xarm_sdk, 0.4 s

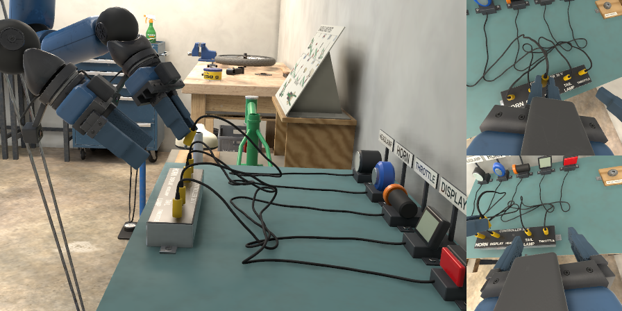R 328 -169 1007, 77 7 -63, 10 -100 0, 94. L 382 -11 1004, 59 -32 -75, -47 -88 0, 13. Base. Camera 456 -947 1201, 1 97 -25, 100 0 4
right.set_servo_cartesian([327.9, -169.0, 1006.5, 179.7, -50.9, 5.7])
right.set_gripper_position(846)
left.set_servo_cartesian([382.0, -11.2, 1004.3, -179.9, -41.7, -28.4])
left.set_gripper_position(120)
base.move(0.0, 0.0, 0.0)

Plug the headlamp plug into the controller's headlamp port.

right.set_servo_cartesian([328.0, -169.2, 1006.4, 179.8, -51.1, 5.7])
right.set_gripper_position(850)
left.set_servo_cartesian([372.4, -32.9, 970.2, -180.2, -56.3, -31.9])
left.set_gripper_position(2)
base.move(0.1, 0.1, 0.0)
